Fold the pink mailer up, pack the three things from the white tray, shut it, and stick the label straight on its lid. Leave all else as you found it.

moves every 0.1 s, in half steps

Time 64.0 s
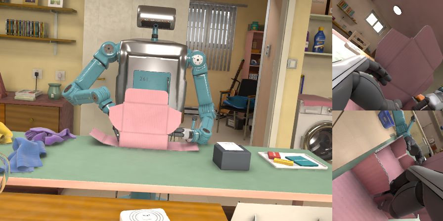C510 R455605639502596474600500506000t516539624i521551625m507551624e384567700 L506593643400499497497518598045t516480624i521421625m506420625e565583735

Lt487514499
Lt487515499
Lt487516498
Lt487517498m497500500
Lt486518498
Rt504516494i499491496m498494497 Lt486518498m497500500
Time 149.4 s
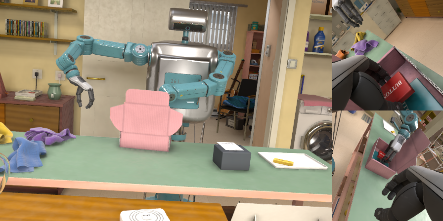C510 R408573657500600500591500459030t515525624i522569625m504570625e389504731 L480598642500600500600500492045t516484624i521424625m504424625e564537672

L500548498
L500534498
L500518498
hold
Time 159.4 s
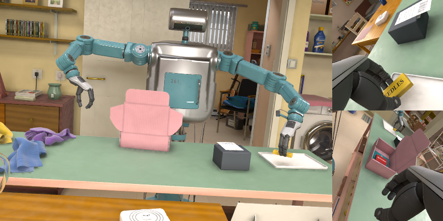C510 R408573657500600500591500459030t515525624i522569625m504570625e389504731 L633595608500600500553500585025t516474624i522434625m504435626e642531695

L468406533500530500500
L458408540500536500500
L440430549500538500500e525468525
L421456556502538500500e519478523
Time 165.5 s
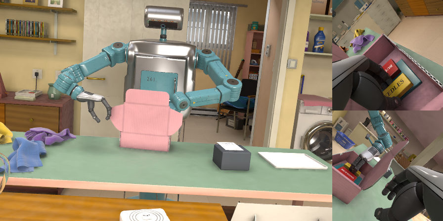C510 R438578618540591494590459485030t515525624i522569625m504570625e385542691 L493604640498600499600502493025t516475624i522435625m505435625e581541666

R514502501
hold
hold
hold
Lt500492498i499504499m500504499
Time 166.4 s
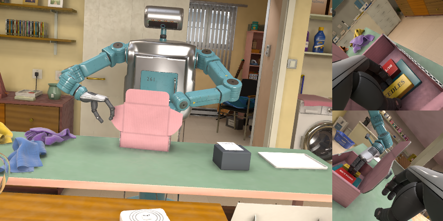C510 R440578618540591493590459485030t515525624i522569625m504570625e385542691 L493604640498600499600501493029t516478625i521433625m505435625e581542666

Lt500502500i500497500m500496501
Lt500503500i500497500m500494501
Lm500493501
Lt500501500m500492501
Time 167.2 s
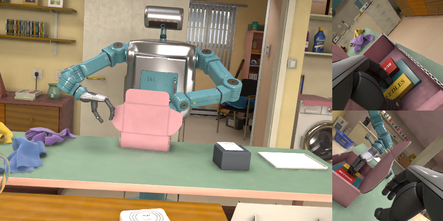C510 R440578619540591493590459485030t515525624i522569625m504570625e385542691 L494604640498600499600502493036t516480625i521430625m505428625e581542666

R503500536500492500500e479496520 L506516502
R502500552498492500500e466496535 L504518502
R500502554494496500500 Lm500500502
R504504552492500501500
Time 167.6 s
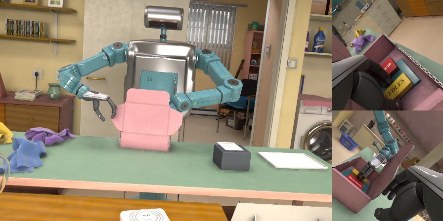C510 R441578629540591492591460490030t515525624i521569625m504570625e379542697 L494604640497600499600503493036t516480625i521430625m505428625e582542666

R510504549490504501500i499501500 Lm500501502
R519504545488506501500
R529504540484506501500 Lm500501501
R538502531484506501500
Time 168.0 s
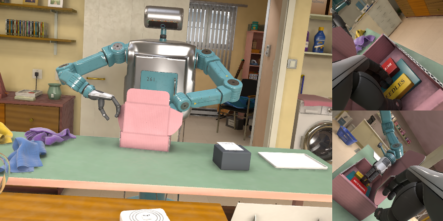C510 R445579637538591481591460489030t515525624i520569625m504570625e373542708 L494604640497600499600503493036t516480625i521430625m505428626e582542666

R544498521482508501500i501501501 Lm500501500
R545496509482508501500 Lm500502500
R544496503480508501500
R544496493478508502500i500499500
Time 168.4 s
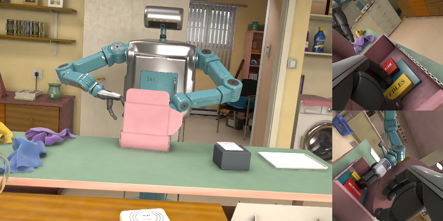C510 R453578639535588467591459489029t515525624i521570626m504568625e371542711 L494604640497600499600503493035t516480625i521430625m505429626e582542666

R541498487476508504500m501502501e503500490
R539500479478508504500 Le491494493
R534498473480508501500m500503501
R530500470482508501500m500503501 Lm500502500
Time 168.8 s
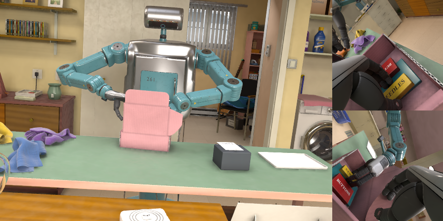C510 R461577634532582452591459490029t515525624i521569626m505568625e373543708 L494604640497600499600503493035t516480625i521430625m505429626e582541666

R524504470482508501500
R518504471484508501500 Lm499502500
R510506475488506501500m499503501
R507504481492504503500
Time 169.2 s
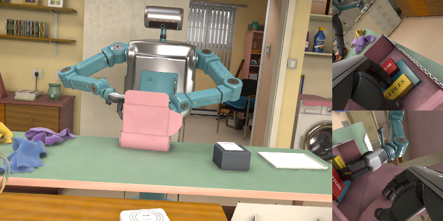C510 R464578629529577443591459490029t515525624i521569626m504569625e376546706 L494604640497600499600503492035t516480625i521430625m504430625e582541666

Lm500502500
R502502494m500504501
R500502496 L506518502503500492500
Lm500502500
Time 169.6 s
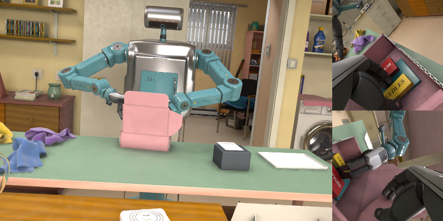C510 R464578628528576442591460490030t515525624i521569626m504570625e377547705 L494604640497600499600503492034t516480625i521430625m504431625e581541666

L506518502
Lm500499501
L504516502m500497502
Lm500495503
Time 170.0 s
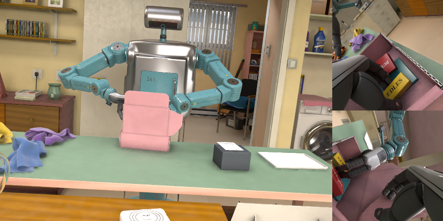C510 R464578628528576442591460490031t515525624i521569626m504571626e377547705 L494605640499600500600501492033t516480625i521431624m505434625e581541666

Lm500496502
Rm499501500 Lm500495502
Lm500494502
Rm499500500 Li501499501
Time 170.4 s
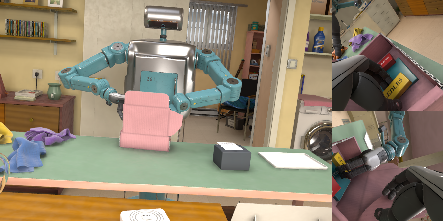C510 R464578628528577442591460490031t515525624i521569626m504571625e377547705 L494605640499600500600501492033t516479625i521430625m505433625e581541665

R498500502504500502500t500497500i500503499m500503500 Lt500502500i501496501m500489502
R495498516511496509500m500504500 Lt499502500i500495501m500487501
R494496532519490517500i500503500 Lt499501500i500494501m500488501
R493494541524488520500 Li500493501m499490501
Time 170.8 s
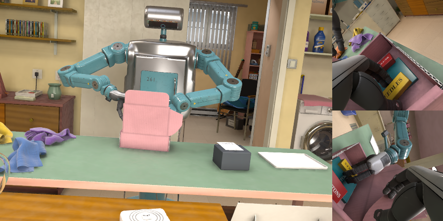C510 R463578633524584450594468491036t515522624i521572625m504574625e376544705 L495605640499600500600501492039t516481625i522429625m505424625e581541665

R491496541526490522500 L500502502i500492501m499493501
R489500541528492524500 L500478502
R487502541528492524500 L502448500i499494501m500497501
R487504541526492524500m500500501 L506414500500500500500i499501500m500504500
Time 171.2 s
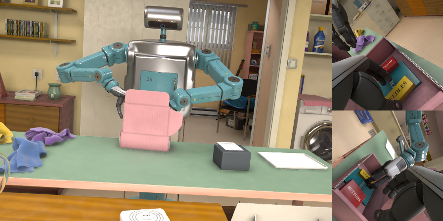C510 R460578642511594468599486492037t515522624i521573626m504574625e375540701 L495598640500600500600500492046t515481625i521421626m504419626e582539665

R489512539526492524500m501499500 L520406505500498504500i500503499m500506499
R490532533526496522500m500498500 L551420508501494510500i500504499m500506499
R494554525524498520500 L583444514501492514500
R499580514519498517500m500499500 L601464517501490516500
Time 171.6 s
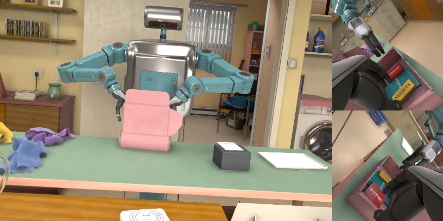C510 R458586649497599485600502494036t515522624i521573626m504573626e377539698 L507583642493600500600507497041t515481625i521425625m504425625e595532669

R500594504513500511500 L607474512501490518500e600482577
R500594500509500509500 L608482496501488520500e586482578
R500582500507500508500 L605486478501488520500
R502564500 L601490461501488518500
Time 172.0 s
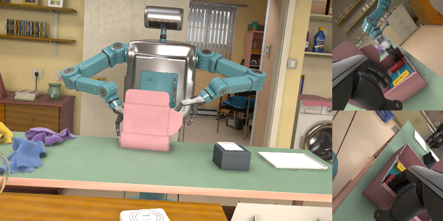C510 R458604650491599492599509495036t515522624i521573626m504572625e382546696 L528579640479598499598521505041t515481625i521425625m504425625e613529685

R500544500 L594494445499490518500
R498526502 L579498430499494518500
R498522502m500506502 L556500414499498518500
Rm500507502 L523504398499504516500
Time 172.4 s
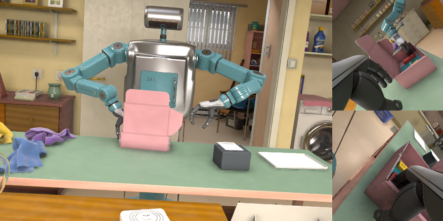C510 R458606649493599490600506495032t515522624i521571625m504567623e383548697 L543578625466594497594534509041t515481625i521426625m504425625e615531688

Rm500508503 L489504399499508514500e428524425
Rm500509503 L450504421499510510500
Rm500509503 L426502451498508506500
Rm500507502 L423502484
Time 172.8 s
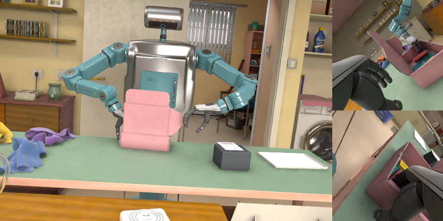C510 R458607649493599491600507494035t515522624i521572625m504571625e383548697 L532579611459591500591541503041t515481625i521426625m504425625e600536675

L438500508498502500500
L468502534498506498500
L492502551498508500500
Ri501501500m500507501 L504502554496504500500e541494533
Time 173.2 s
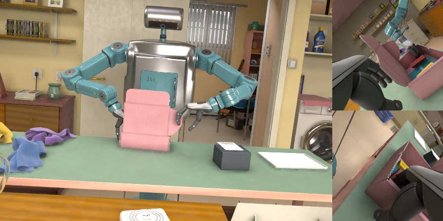C510 R458607649493599491600507494035t515522624i521572625m504572626e383548697 L526579619459591499591541499041t515481625i521426625m504425625e600537676

L506502552494500500500
L500504550490496501500
Ri501500501m500506501 L490506549488494501500
L479504546486494501500
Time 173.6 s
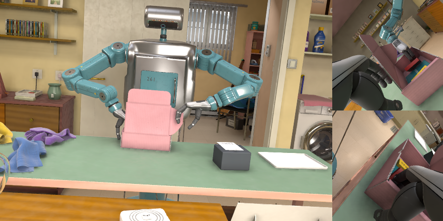C510 R459607649493599491600507495037t515522624i521571625m504576626e383548697 L526579629459591491591541499040t515481625i520427625m504425625e609536684

Rm500503500 L469502538484494499500i501498501
Rm500501500 L460500529482494499500
L455498519482494499500
Ri500503501m500499500 L457498509480492501500i501498500
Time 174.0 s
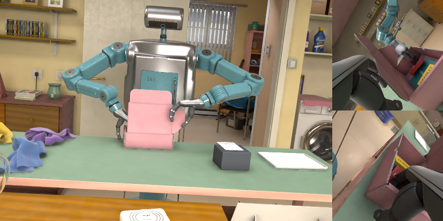C510 R459607650493599491600507495037t515522624i522570625m504577626e384548697 L518579634460589477592540498040t515481625i521427626m504425625e612535687

Ri499504501m499498499 L456498503478490502500e497490490
Rm499497499 L458498495478490500500i501498500e493488482
Rm500497499 L459498487478492500500i501498500
Ri499505501 L461500481480492499500
